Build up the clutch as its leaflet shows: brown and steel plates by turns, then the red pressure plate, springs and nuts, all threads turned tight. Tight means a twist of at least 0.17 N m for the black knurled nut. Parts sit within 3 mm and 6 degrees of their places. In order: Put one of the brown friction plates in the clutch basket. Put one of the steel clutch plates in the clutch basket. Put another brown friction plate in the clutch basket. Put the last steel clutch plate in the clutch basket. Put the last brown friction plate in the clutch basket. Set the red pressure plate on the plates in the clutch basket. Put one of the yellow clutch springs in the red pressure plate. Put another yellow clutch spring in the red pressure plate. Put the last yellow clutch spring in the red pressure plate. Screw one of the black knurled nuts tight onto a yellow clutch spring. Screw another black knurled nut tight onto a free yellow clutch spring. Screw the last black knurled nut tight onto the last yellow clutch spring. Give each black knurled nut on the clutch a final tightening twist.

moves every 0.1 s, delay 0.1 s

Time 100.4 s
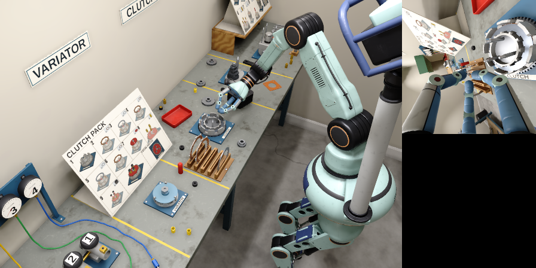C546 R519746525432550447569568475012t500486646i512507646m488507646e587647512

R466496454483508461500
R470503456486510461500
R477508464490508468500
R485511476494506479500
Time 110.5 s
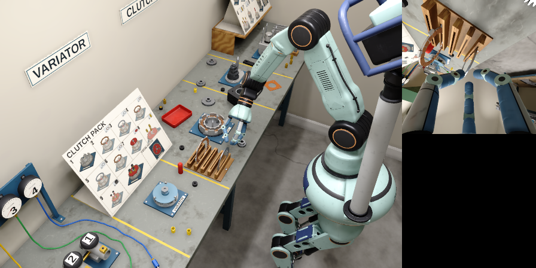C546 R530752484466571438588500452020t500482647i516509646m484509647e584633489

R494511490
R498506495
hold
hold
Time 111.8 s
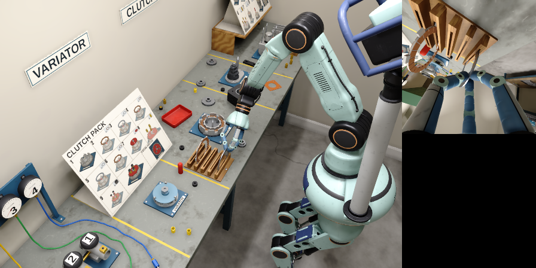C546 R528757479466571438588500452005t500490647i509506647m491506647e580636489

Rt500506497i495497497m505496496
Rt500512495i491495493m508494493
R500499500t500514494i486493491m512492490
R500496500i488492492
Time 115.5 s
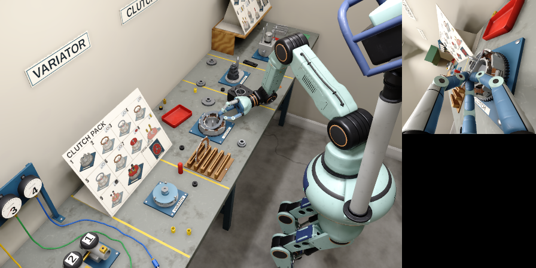C546 R524764537412512455512599502000t500492647i506505645m495505646e586676532

hold
R502501500
hold
Rt499513493i488494493
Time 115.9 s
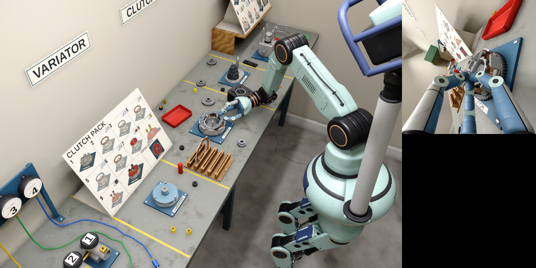C546 R524765537412512455512599502000t500491647i507504645m495505646e587676532

R500500500
Rt500510495i491496495m507495496
R500499500t500503498i497498498m502498498
Rt500499500i501500500m499500500
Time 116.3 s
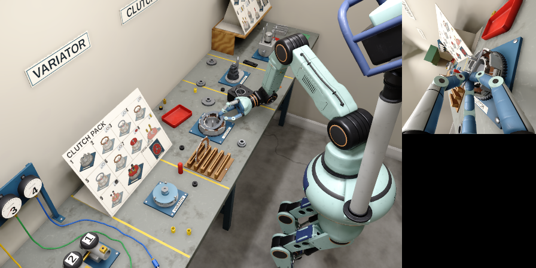C546 R524765537412512455513599502000t500491647i506504645m495505646e587676532

R500498500t500497500i503501500m497501500
Rt500496500i504502500m497502500
Ri502501500
Rm498501500
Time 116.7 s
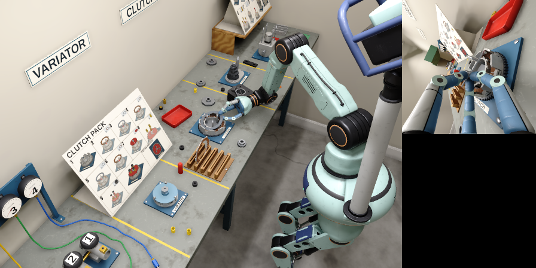C546 R524764537412512455513599502006t500488647i509506646m492506646e587676532

hold
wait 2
R500500499
hold
hold
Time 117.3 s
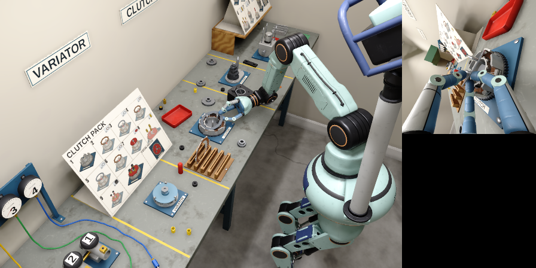C546 R524764537412512455513599502009t500486647i510506646m491507646e587676532

hold
R501500499
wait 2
Ri500499500
Ri500499499
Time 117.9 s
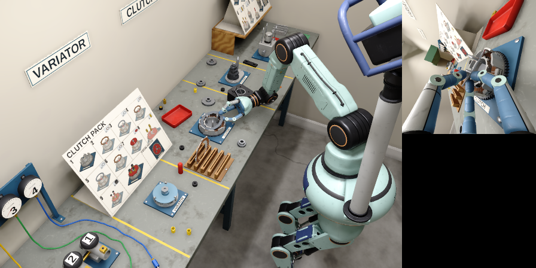C546 R524764536412512455513599502009t500486647i510506646m491507646e587676532

hold
hold
hold
hold
R504500502
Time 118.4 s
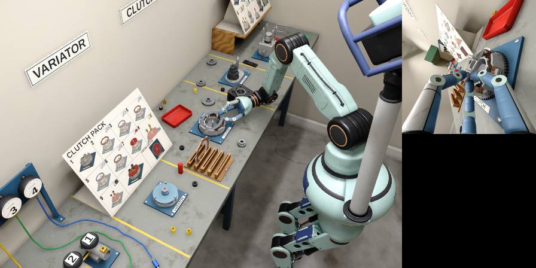C546 R524764536412512455513599502009t500486647i510506645m491507646e587676532

R521497510
R536492517499500499500
R528482513496499495500i500500501m499500500
R510476505494498491500i501501501m498500500
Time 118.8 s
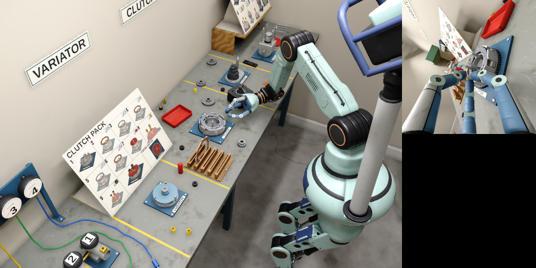C546 R534762541412513455514599501009t500486647i510506645m490507646e592674535

R500483499495498492500
Ri502501501
hold
hold
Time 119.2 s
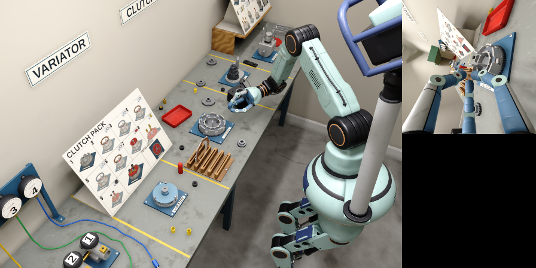C546 R535756541414518452523597495011t500486647i511507646m489507646e595667532

Rm499500500
R499500500
hold
hold
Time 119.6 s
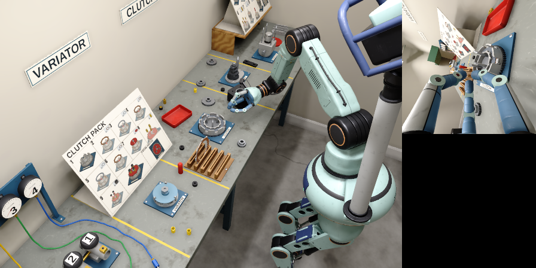C546 R535756541414518452522597495012t500486647i512507647m488507646e595667532

R489487485493499486500t500496499i503502500m497501500
R477474469485499472500
R470472458483500466500t500497500
R468478455484501465500
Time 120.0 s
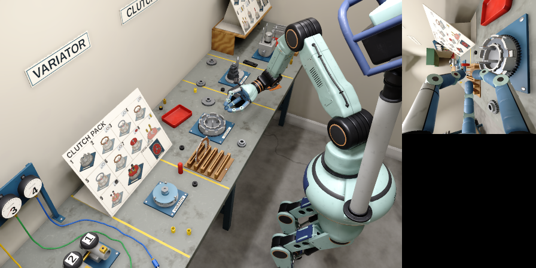C546 R529750533421532448547587483017t500483646i514508646m486508646e592657524

R468484453484502463500
R470489451484504461500
R475496451486507459500
R479502452489509459500
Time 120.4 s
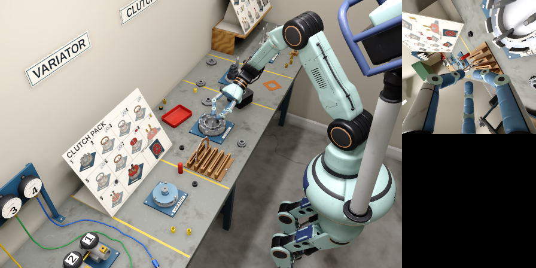C546 R517745514441555441580550466019t500482647i515509647m485508646e584642505

R484508462492508468500
R488510474495506479500
R494508487498503489500
hold
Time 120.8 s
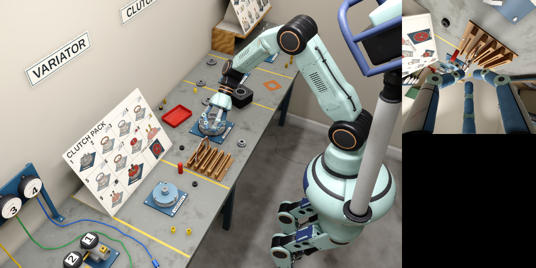C546 R510748497465571438588502453019t500482647i515509647m485508646e577641494

R500500500
hold
hold
hold
R495509492499500500500
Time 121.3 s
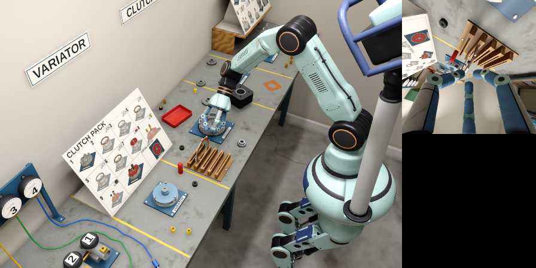C546 R510748496466571439588501452019t500482647i515509647m485508646e576641494

R489518485
R489518486
R493512491
R498506495
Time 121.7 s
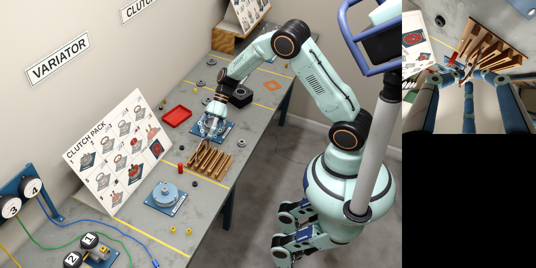C546 R506754491466571438588500453019t500482647i515509647m485508646e573644494

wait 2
R500500500
Rt500505500i496497500m504498500
hold
Rt500506500i496497500m504498500
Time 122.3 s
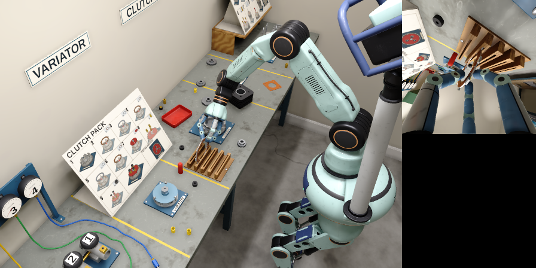C546 R506755491466571438588500452017t500483647i514508647m486508646e572645494

Rt500505500i495497500m504498500
Rt500505500i495498500m504498500
Rt500500499i495497499m504498500
Rt500500499i494496499m500499500
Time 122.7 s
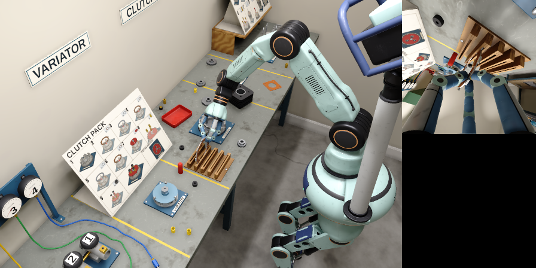C546 R506755491466571438588500452007t500489647i510506647m490506647e572645494

Rt500505498i497497498m503498498
Rt500510496i493495495m507495495
Rt500513494i488492491m513492492
Rt500513494i487491491m513492492
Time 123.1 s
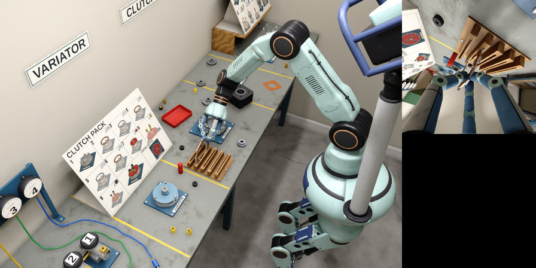C546 R506755491466571438588500452003t500490647i506505647m492505646e572645494

R500496500m511492493
R500491500
R500483500i489491492
R501474502
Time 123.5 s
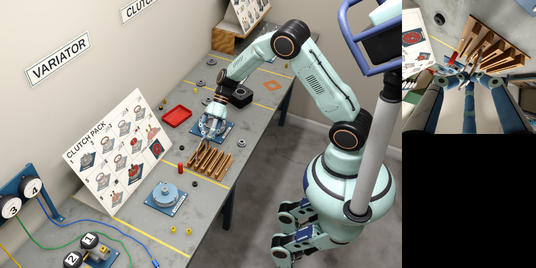C546 R506754491466571438588501452001t500491647i505505646m494505646e573644493

R505461509
R511453519500499502500
R518460531502498508500
R523473541504497515500
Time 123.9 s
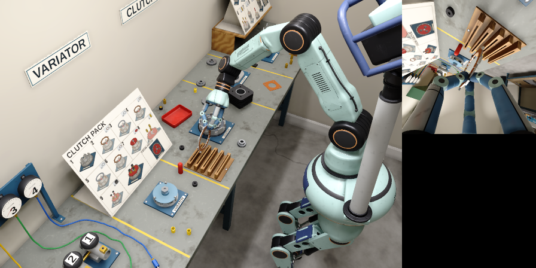C546 R508738495465571438588502453001t500491647i505505646m494505646e580636490

R526485547506496521500
R527494549509496526500
R523506545514496532500
R518515539519497536500
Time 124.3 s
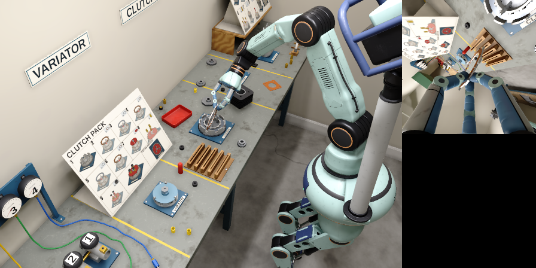C546 R519730514448563442585532459001t500491647i505505646m494505646e589633496

R512521532521498538500
R508524527523499538500
R506528524524500538500
R506531521523500536500t500513493i490491493
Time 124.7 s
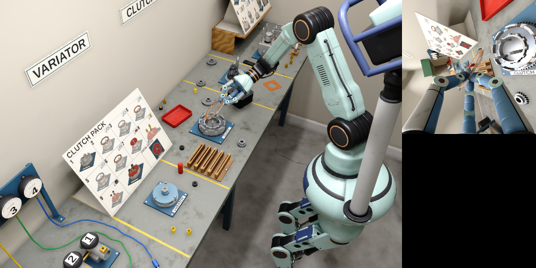C546 R524737529420542456554581479001t500491647i505505646m494505646e592640509

R504532514520502528500
R502529506514503518500
R500517500508502509500
R500506499
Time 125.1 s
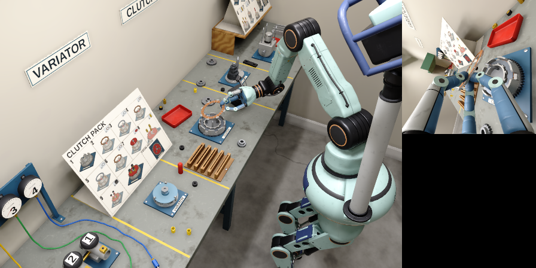C546 R525750536407517467516599504001t500491647i505505646m494505646e590658524

hold
hold
hold
R499511499499500501500
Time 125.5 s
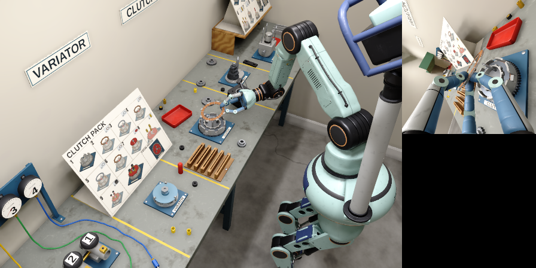C546 R525751536407515468514599507001t500491647i505505646m494505646e589660525

R498523499499501503500
R498526500
R499523500499501501500
R500518500
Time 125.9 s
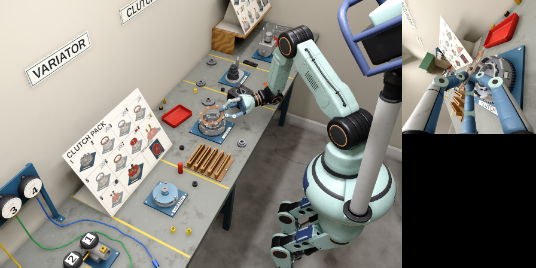C546 R525759536406512468511599505001t500491647i505505646m494505646e587668529

R501513500
R500508500t501514492i491491493
R500505500
hold
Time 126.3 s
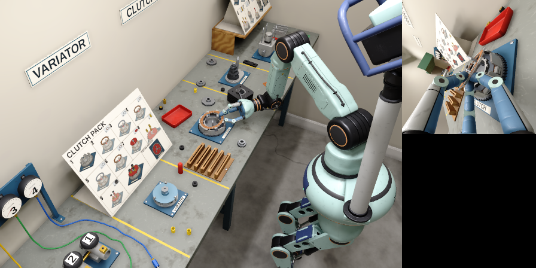C546 R525765536406512469511599505001t500491647i505505646m494505646e587673531

R501502500t501514492i491492494m510494494
hold
hold
Rt500512494i488492492m511493493
hold
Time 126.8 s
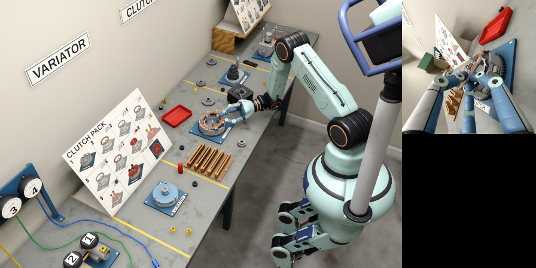C546 R525765536406512469511599505000t500490647i506504646m494504645e587674531

R500500500
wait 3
Rt500511494i490493493m509494494
Rt500505498i496497498m504497498
R500501500t500499500i501500500m499500500
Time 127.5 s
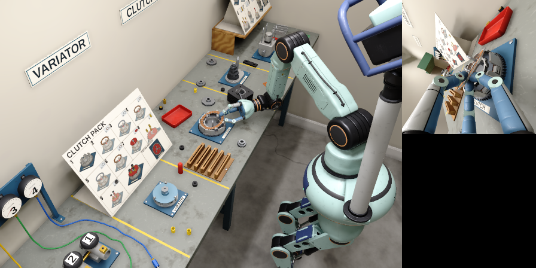C546 R525765536406512469511599505000t500490647i505504646m494504645e587673531

Rt500497500i502501500m498501500
Rt500496500i504503500m496503500
Rt500487498i514508500m486508500
Rt500484498i519511500m481512501
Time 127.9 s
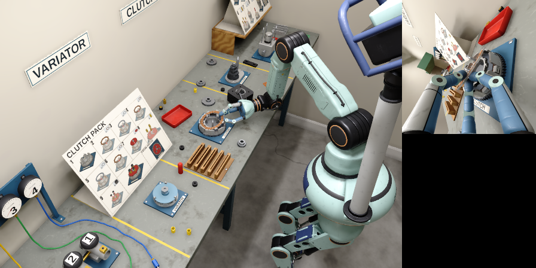C546 R525765536406512469511599505005t500486648i507504646m492504645e587674531

R500501500t500490499i520512500m480512501
Rt500497500i516511501m484512501
Ri511510501m489511501
Rt500501500
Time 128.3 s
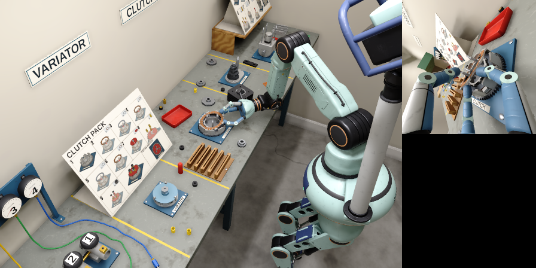C546 R525765536406512469511599505039t500473646i525511644m474511645e587673531

Ri504508502m495509502
Ri502508502m497509502
Ri501508503m498509503
Ri500508503m500509503
Ri499508503m501509503
Ri498508502m502509502
Ri496508502m503509502
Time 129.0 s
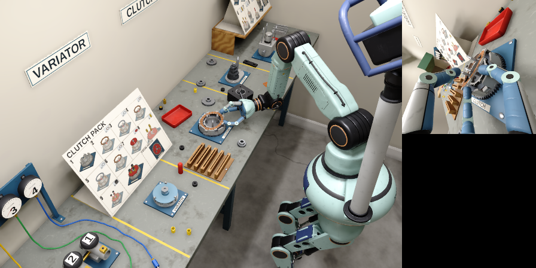C546 R526764536406512469511599505043t500474647i528513647m471513647e587673531

Ri495508501m504510501
Ri494508501m505510501
Ri494508500m506510500
Ri493509500m507510500
R498503500i493509499m508510500
R510501504i493509499
R524498508501500500500i493508499m508510499
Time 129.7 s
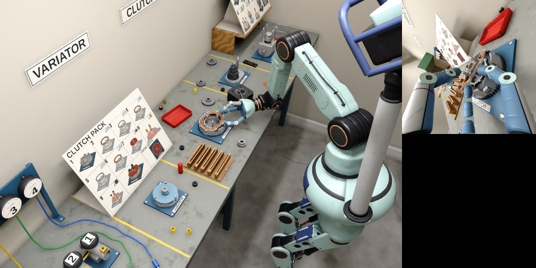C546 R526764536406512469511599505039t500474647i524513648m475513648e587673531

R524496507508496499500
R515494503518491498500i500500499m501503499
R509492500529485497500i503494500m498493500
R510490501536481497500i504493500m497492500
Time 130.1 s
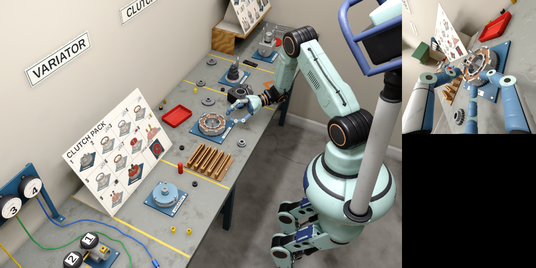C546 R535763538409520464512596524039t500474647i519519646m481522647e593669532

R514488506539478498500m497493500
R517487510540477498500
R520488514540477497500m499498500
R521487517539477497500
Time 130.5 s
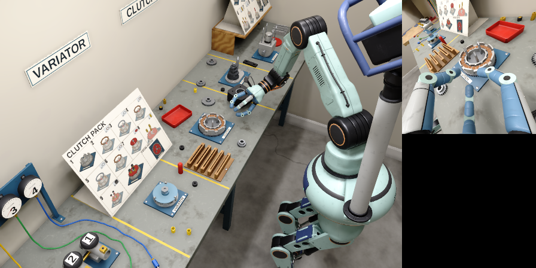C546 R540759540421544456501572570036t500474647i522513647m478514647e596655525

R522486521538476496500
R523485524537475495500
R524482528537474495500
R524480531537474494500
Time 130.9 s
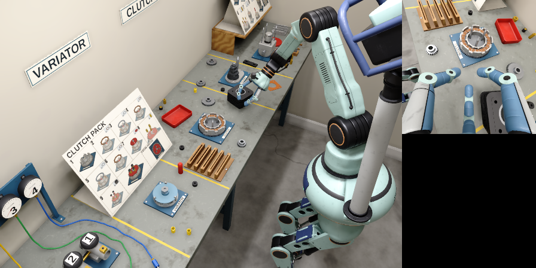C546 R552753551442574467468517593036t500474647i522513647m477513647e600642516

R524476534537474493500
R524473537536474492500
R524470539535474490500
R523467539535474488500
